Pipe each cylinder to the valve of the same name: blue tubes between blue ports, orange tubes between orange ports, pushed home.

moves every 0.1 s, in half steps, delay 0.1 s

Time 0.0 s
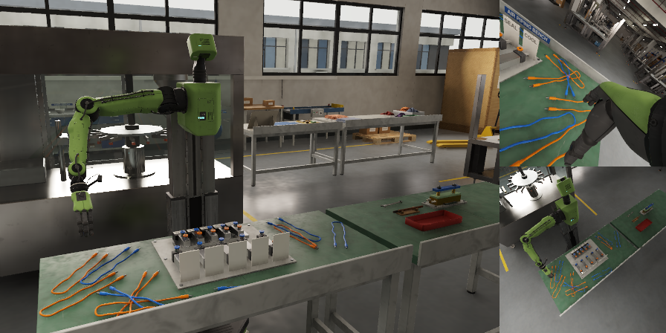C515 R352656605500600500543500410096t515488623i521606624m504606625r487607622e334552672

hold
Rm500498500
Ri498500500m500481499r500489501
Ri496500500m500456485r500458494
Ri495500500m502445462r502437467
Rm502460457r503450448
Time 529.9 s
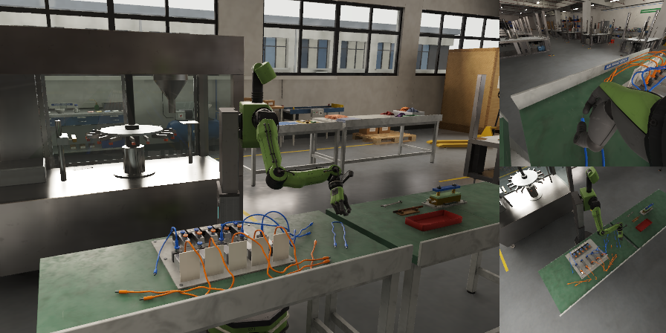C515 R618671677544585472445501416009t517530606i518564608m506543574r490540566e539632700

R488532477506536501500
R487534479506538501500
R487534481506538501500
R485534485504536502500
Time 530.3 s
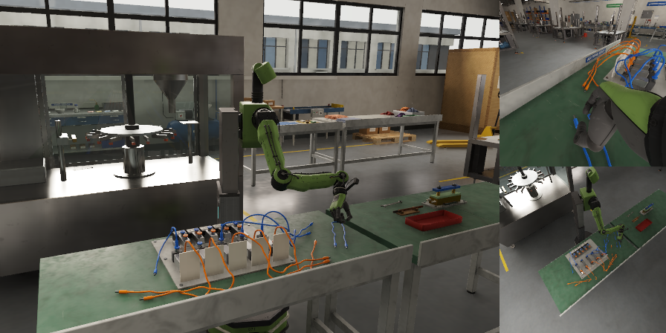C515 R616678672536587466426504433009t517530606i518564608m506543574r490540566e543635704

R486534487504536502500
R485534489504536502500
R484534493503536503500
R483532494502538505500
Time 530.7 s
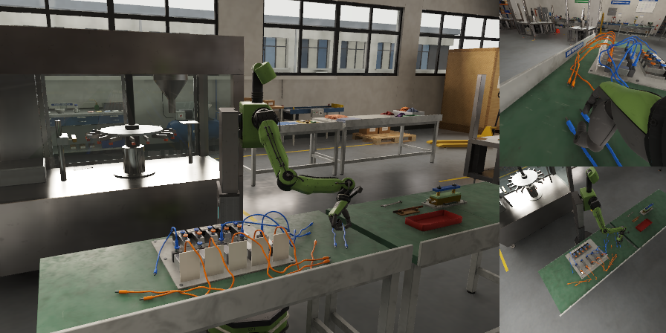C515 R612686669524588460411504456009t517530606i518564608m506543574r490540566e550637709

R481530498502536505500
R483526499501532507500
R484520502501528507500
R488514503500522504500
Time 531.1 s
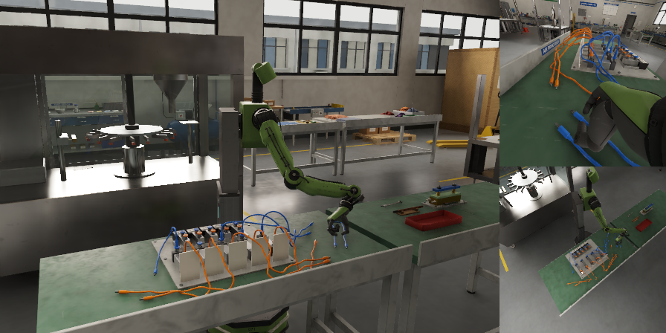C515 R607693669508590457401500483009t517530606i518564608m506543574r490540566e561636714

R490508502501514503500
R495504502499508502500
hold
hold
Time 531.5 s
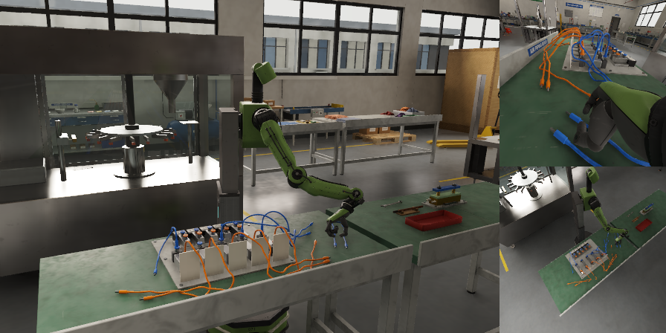C515 R606694669503590456400499490009t517530606i518564608m506543574r490540566e563636715

hold
R491510490501502503500
R485522480503504503500
R487526479503504503500
R491526485502502501500
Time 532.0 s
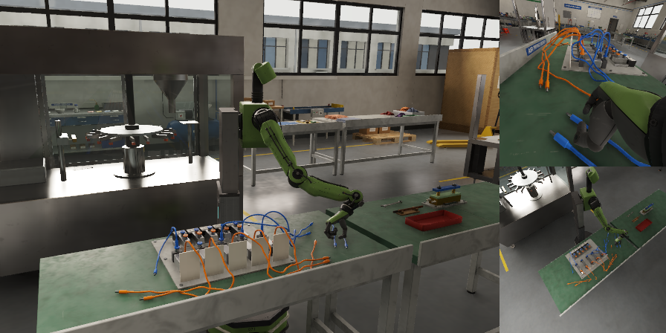C515 R603697666501590457400497492009t517530606i518564608m506543574r490540566e565634715

R496522494503500499500
R499518502
R499512502501500498500
R500508500
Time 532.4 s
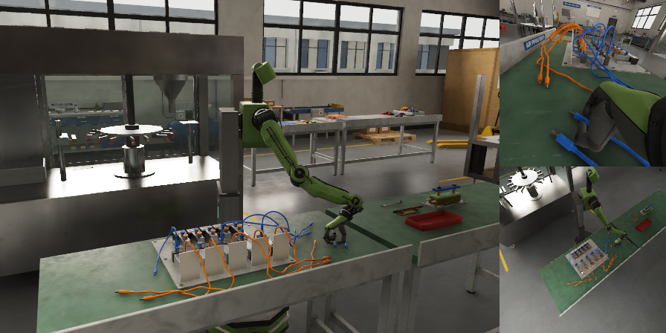C515 R602702665501591459400498493009t517530606i518564608m506543574r490540566e566634716

hold
hold
hold
Rt500504501i500495500
hold
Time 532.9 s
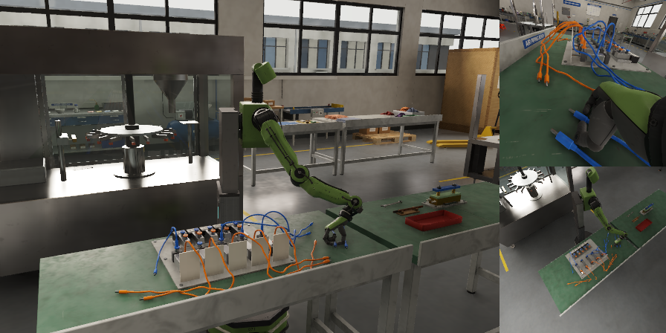C515 R603702665502591459400499493007t517531606i518563608m506543574r490540566e566634716

Ri500495500
R496504498i501495500
Rt500502500i501495500
R495504498501502503500t500503498i501495497
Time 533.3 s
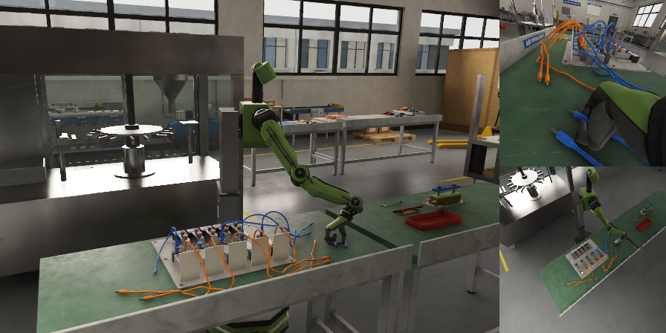C515 R603702665502591459400499493002t518533607i519558609m506543574r490540566e567634716

Rt502515491i503486490m500500497r500500497
Rt503525483i505478482
Rt504526482i506477481m500500497r500500497
Rt504527483i506475481m500500497r500500497
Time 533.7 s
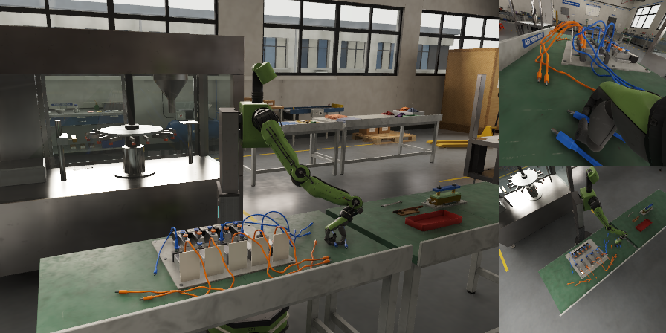C515 R603703665501591459400498493000t518536604i519556607m506544572r490540564e567634716

R497488501m500500497
R498468499496500505500t504526482i506475480m500500497r500500497
R512446492496494500500t504522485i506477482m500500497r500501497
R532430482498486495500t503518488i505480485m500500497
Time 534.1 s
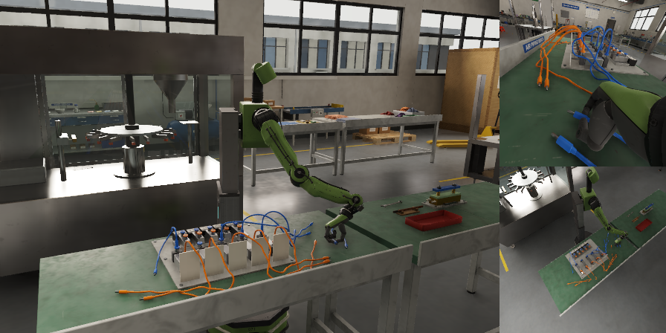C515 R604696664501591458400497492000t517537605i518557608m507544568r490541560e565634714

R548422471500482491500t503514491i504483489m500500497r500501497
R556422468500480489500t502511494i503486492m500500497
R556420468499478488500m500500497r500501497
R552416471496476489500
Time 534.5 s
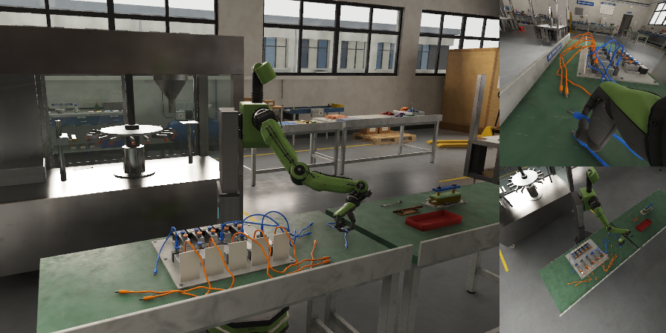C515 R614681659512590458402503479000t518536605i519556608m507544564r490542557e566630710

R549414474496476489500m500501499r500502499
R547412477496478489500
R545410478495478491500
R541410481495478491500
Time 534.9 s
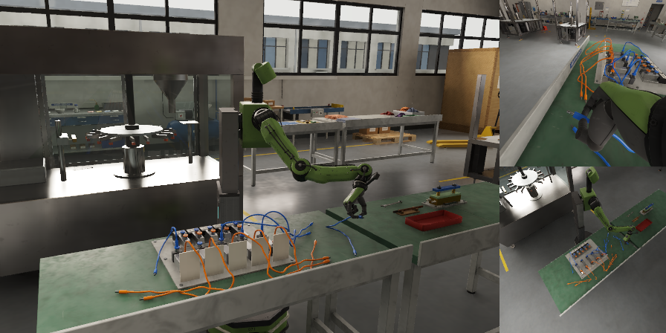C515 R626660652527587459409510460000t517536606i519556608m507545563r490544555e567622703

R540408483493478490500
R537406486493478490500
R534404489492478492500t503515491i504485489
R530402492492478492500t503518489i504482487
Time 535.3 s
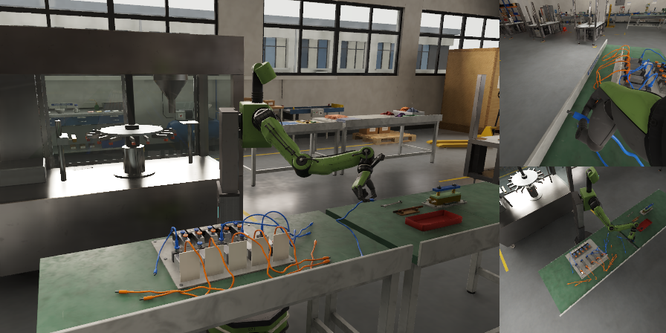C515 R635639649540583460418513445000t517536606i519556608m507545563r490544555e568615699

R525412494492482492500t504521487i505480485
R517432497494488493500t504523484i506478482
R514446498496490494500t504525482i506476480
R513452499495490496500t504526481i506475479
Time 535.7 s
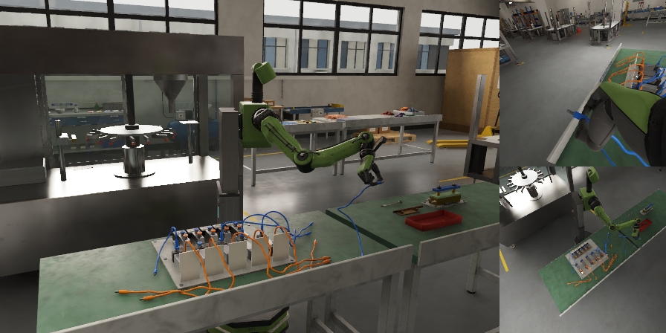C515 R640622648548579461425514435000t518536605i519556608m507545563r490544555e570610697

R513452501495490496500t504523484i506478482m500501499
R512450503498492495500t503519488i504481486m500501498r500500499
R510448502498492495500t503515491i504484489r500501498
R510448502496492494500t502511494i503487492r500500499
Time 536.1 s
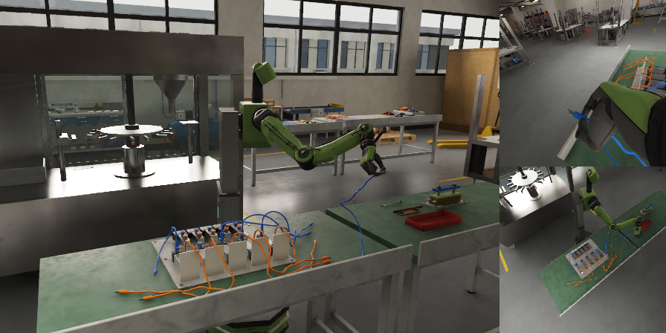C515 R643611648553576463430515430000t518536605i519556608m507546561r490544554e571606696

R510450502496492494500m500500501
R509448504496492494500
R509436504495490491500
R508416506493486490500r500500501
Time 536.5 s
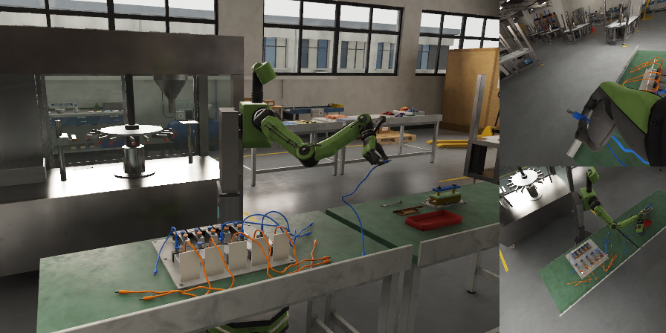C515 R645601649559573464435516426000t518536606i519556608m507546562r490544554e572604695

R506402507491484490500
R503398508492486488500
R500396509491486485500
R497396507491486485500
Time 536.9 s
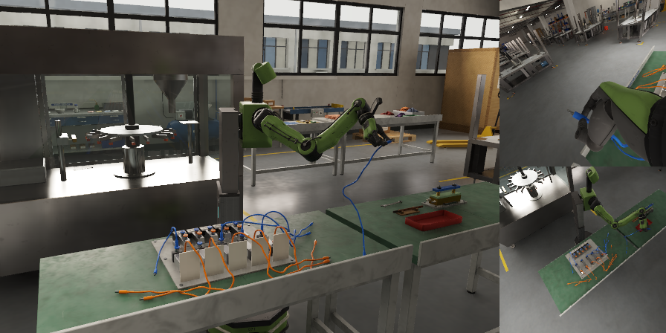C515 R646579650568565467445517418000t518536606i519556608m507546562r490544555e574597694

R494398508491486485500
R491400509491486485500
R489400510490486483500t502514493i503486491
R487400510490486483500t503517490i504484488m500500501
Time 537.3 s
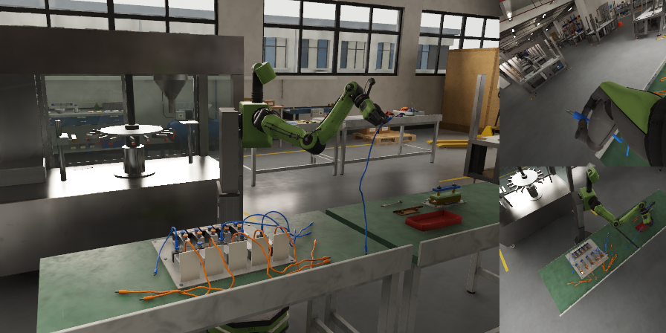C515 R645557652578555471456517412000t518536606i519556608m507546562r490544555e577589694

R484400511488486482500t503519488i504481486
R482400512488488482500t503522486i505479483
R480402511487488479500t504524484i506477481
R478404510487488479500t504527481i506475478
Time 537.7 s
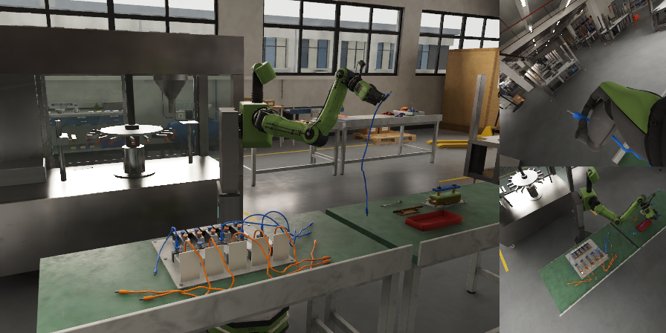C515 R642534654588541475467514407000t518536605i519556608m507546563r490544555e580581695

R478410510487490481500
R476414509487490481500t504523485i506478482m500500499
R475420511488490484500t503519488i504480485
R476428509489492484500t503515492i504484489m500500498r500500499
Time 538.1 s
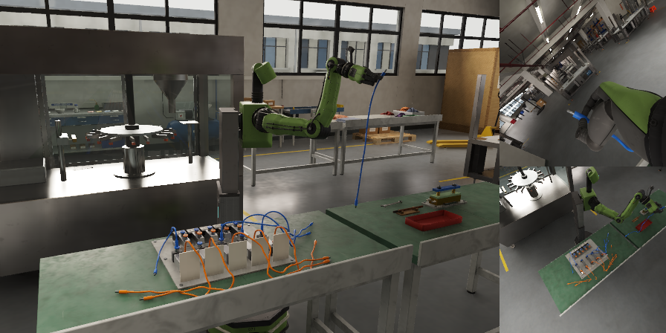C515 R636512657595525480477508403000t518536606i519556608m507546562r490544555e582571696

R482448507490496487500t502511494i503487491m500500499
R492476503496498494500r500500501
Rm500500501r500500501
hold
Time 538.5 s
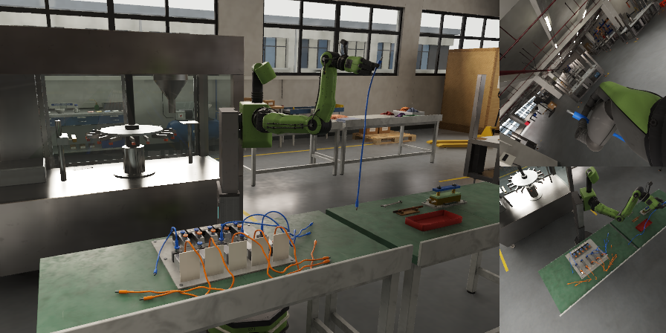C515 R633505657596519481480506402000t518536606i519556608m507546561r490544555e583569697

hold
hold
hold
R498500504
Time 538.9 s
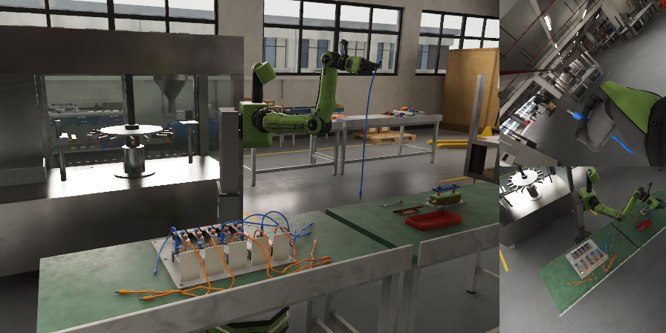C515 R634505657596518481480506402000t518536606i519556608m507546562r490544555e583569697

hold
hold
hold
hold
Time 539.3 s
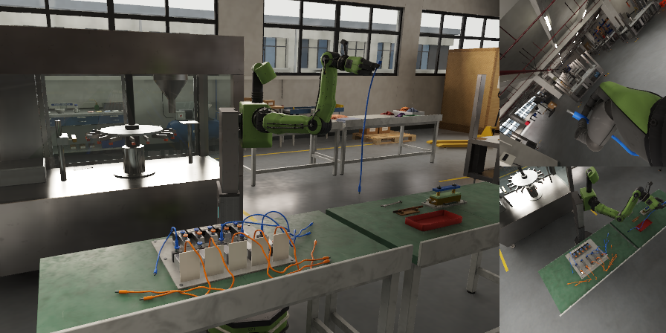C515 R634505658596519481480506402000t518536606i519556608m507546562r490544555e583569697

hold
hold
R492478503495498496500
R484458506493496490500
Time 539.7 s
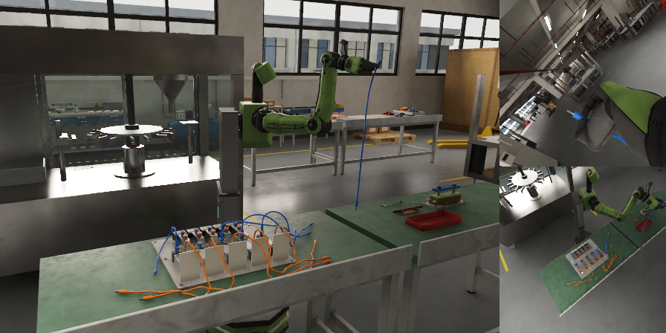C515 R633503658597517482481505402000t518536606i519556608m507546562r490544555e583568697

R482454507493496490500
R484462506493498490500
R489472506494498493500
R492480503495498496500t501514493i503486490
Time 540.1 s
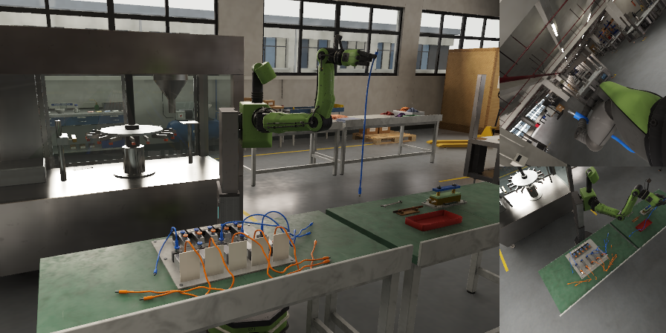C515 R630495659598510483483501401000t519535606i519556608m507546562r490544555e584565698

R495488502497500497500t502517491i504484488
R497492503499500497500t502520488i505481485
Rt502522486i505479483
hold
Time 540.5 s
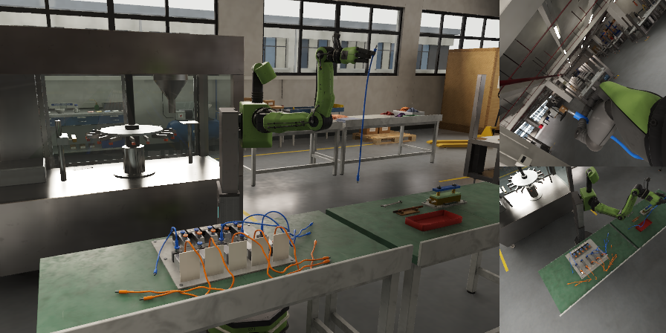C515 R629493659598508484484500401000t519536606i519556608m507546562r490544555e584564699

Rt501518490i504483487m500500499r500500499
Rt501513493i503486490
Rt501512494i503487491
Rm500500501r500500501
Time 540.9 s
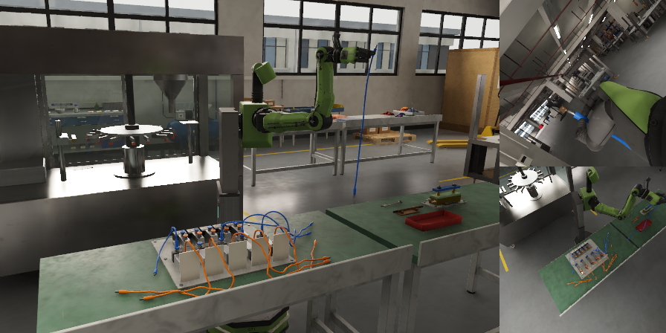C515 R629493659598508484484500401000t519536606i519556608m507546561r490544554e584564699

hold
hold
hold
hold
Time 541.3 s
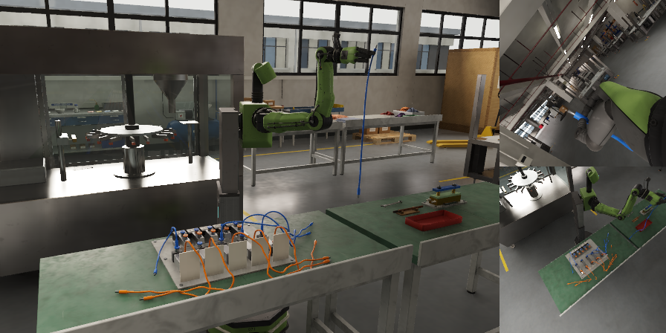C515 R629493659598508484484500401000t519536606i519556608m507546562r490544556e584564699

hold
hold
hold
hold
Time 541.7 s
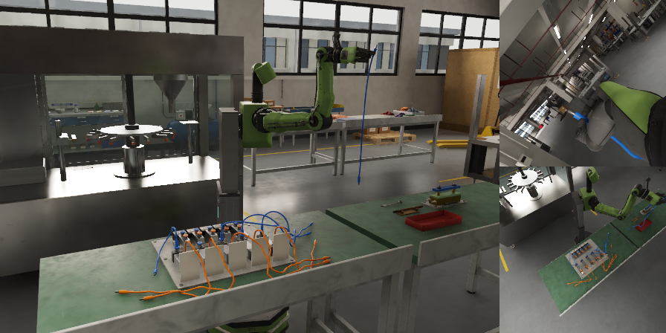C515 R629493659598508484484500401000t519536606i519556608m507546562r490544556e584564699

hold
hold
hold
hold
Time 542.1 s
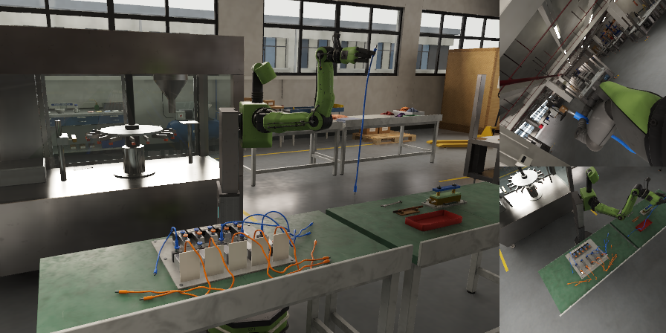C515 R629493659598508484484500401000t519536606i519556608m507546562r490544556e584564699

hold
hold
hold
hold
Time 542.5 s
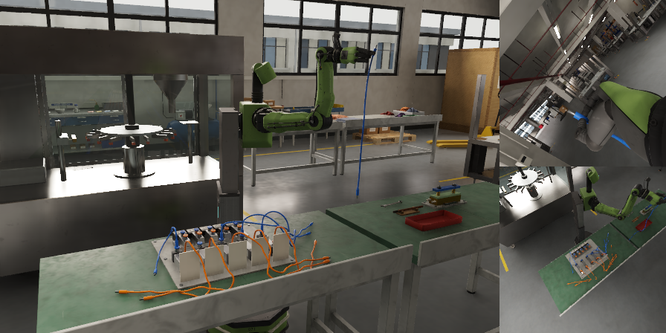C515 R629493659598508484484500401000t519536606i519556608m507546562r490544556e584564699

hold
R498500499
B498500494
B496500483
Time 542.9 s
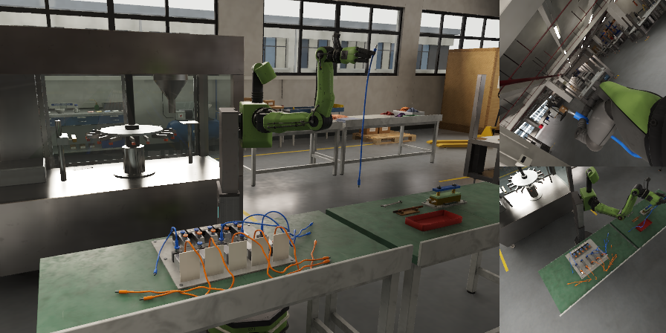C515 R629493659598508484483500401000t519536606i519556608m507546562r490544556e584564699

B493500471
B491500461
R493498497 B488501452
R494498499 B487501444
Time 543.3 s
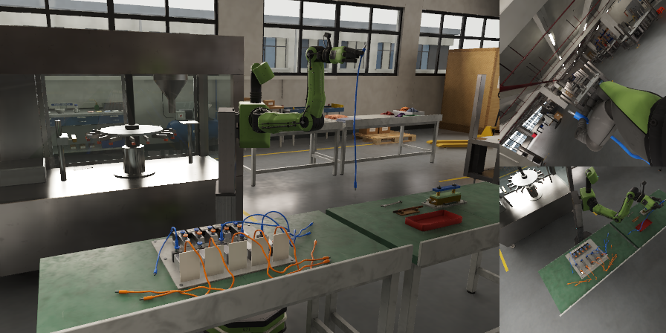C515 R608493645596508472472500404000t519536606i519556608m507546562r490544556e567564689

B485501438
B484501432
R497498501 B482501427
B481501424
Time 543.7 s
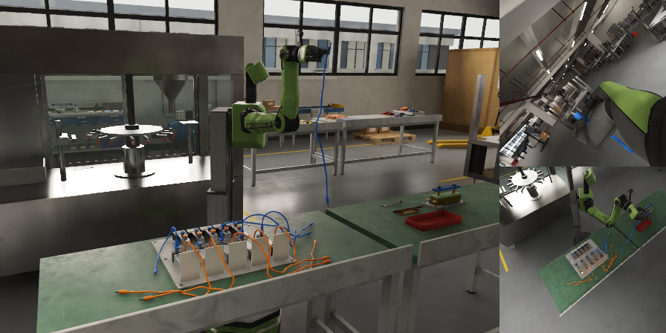C515 R566493626588508453453500412000t519536606i519556608m507546562r490544556e536564678

R495498502 B481501423
B481501422
B482502422
B482501425
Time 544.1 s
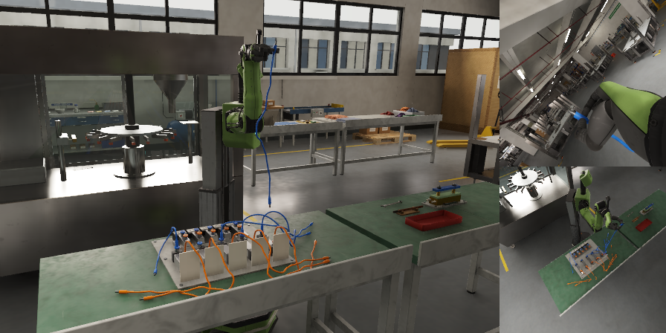C515 R521493617576508436436500423000t519536606i519556608m507546562r490544556e507563674

B483501431
B484501437
Rt500512494 B486501442
B488501451
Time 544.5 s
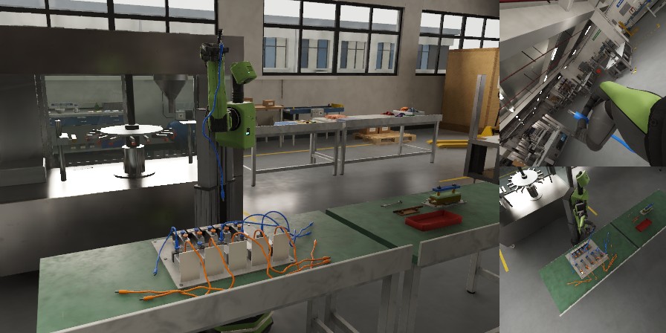C515 R475493617561508421421500439000t519536606i519556608m507546562r490544556e472563676

R506500501 B491501460
B493501470
R507502499 B495501480
B497501491
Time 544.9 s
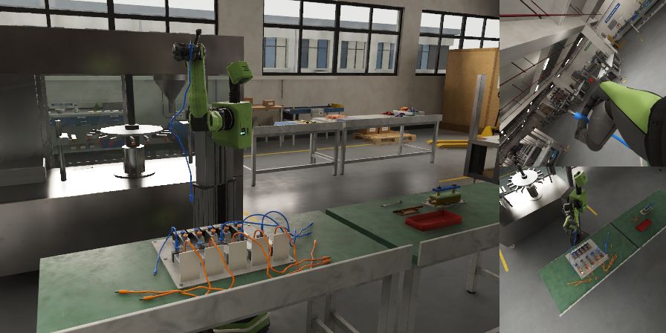C515 R449493621552508415414500448000t519536606i519556608m507546562r490544556e450564681

R506500501
hold
hold
R500500500
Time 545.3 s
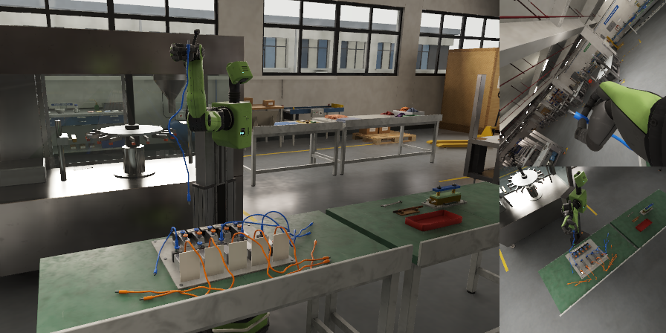C515 R449493622551508415414500448000t519536606i519556608m507546562r490544556e450564681

hold
hold
hold
hold
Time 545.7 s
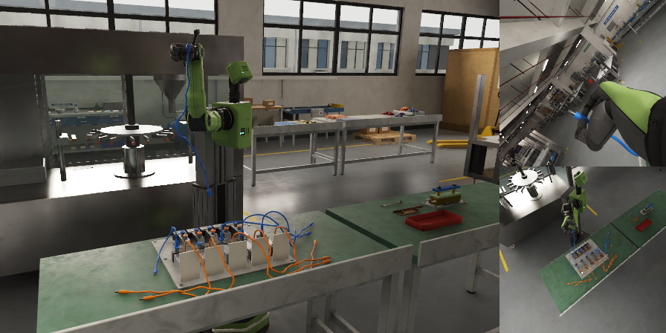C515 R449493622551508415414500449000t519536606i519556608m507546562r490544556e450564681

B500500500
hold
hold
hold
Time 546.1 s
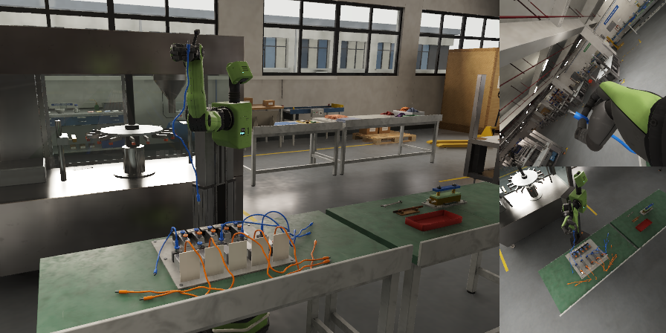C515 R449493621551508415414500449000t519536606i519556608m507546562r490544556e450564681

R487500494503500508500
R474502489506500516500
R466502487508500517500
R466502487508500517500
